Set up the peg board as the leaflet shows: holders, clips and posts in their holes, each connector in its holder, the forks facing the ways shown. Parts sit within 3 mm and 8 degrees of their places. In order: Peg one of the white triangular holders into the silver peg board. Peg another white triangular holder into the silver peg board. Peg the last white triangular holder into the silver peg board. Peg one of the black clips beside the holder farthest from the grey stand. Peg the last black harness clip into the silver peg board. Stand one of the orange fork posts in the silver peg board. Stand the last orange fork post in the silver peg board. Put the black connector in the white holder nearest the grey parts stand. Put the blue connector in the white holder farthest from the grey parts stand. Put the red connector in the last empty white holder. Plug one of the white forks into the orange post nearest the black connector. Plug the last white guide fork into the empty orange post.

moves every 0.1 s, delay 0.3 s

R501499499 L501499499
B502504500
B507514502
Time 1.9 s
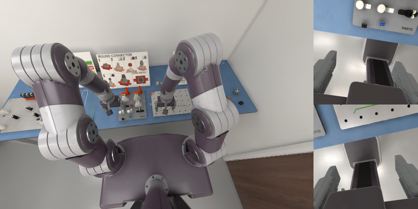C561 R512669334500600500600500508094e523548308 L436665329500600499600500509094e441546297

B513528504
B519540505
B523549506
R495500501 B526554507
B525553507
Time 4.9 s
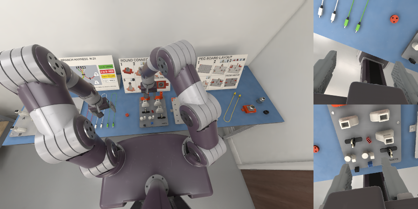C561 R484667359501600499600499508044e509560317 L418665323501600500594499534094e432546293

R491542508 L480499485499490501500
R497536503 L484498487500492501500
R501528500501500501497 L489498490500494501500
R502516499 L495499494
hold
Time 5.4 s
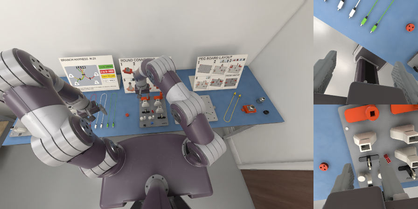C561 R475686367501600499600500508044e502579326 L407665317501600500586499550094e426545289

L501499499
L501499499
hold
hold
hold
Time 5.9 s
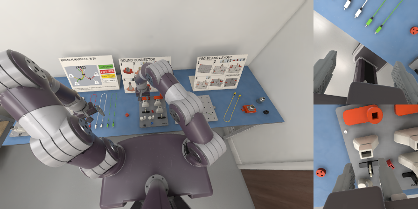C561 R475691367500600500600500508041e501582327 L405665316501600500585500553094e425546289

hold
R502498499 L502498499
L502498498
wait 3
R502508501501500500500
R502517504
R502521505501501500500
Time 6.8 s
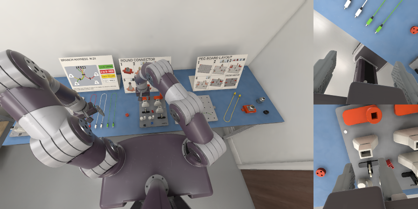C561 R476690367500600500600500508041e501582327 L406664316501600500585500553094e425545289

R502522504
R501521502
R501519500
R501512499
hold
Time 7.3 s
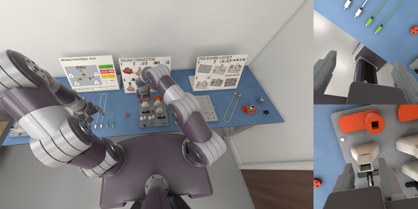C561 R476701369500600501600500507041e500591330 L406664316501600500585500553094e425545289

hold
R501498499501500500460
hold
R501499499500500500500
hold
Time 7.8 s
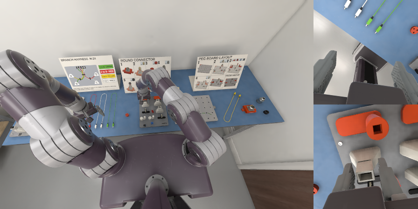C561 R476705369500600501600500507030e500594330 L406664316501600500585500553094e425545289

hold
hold
R501489499
R502476499
R506462498
R513454495
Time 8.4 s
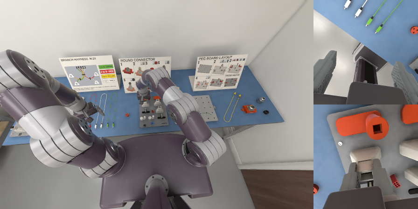C561 R476704369500600501600500507025e500593330 L406664316501600500585500553094e425545289

R528453491
R542460486
R553471481
R558481478
R560490476
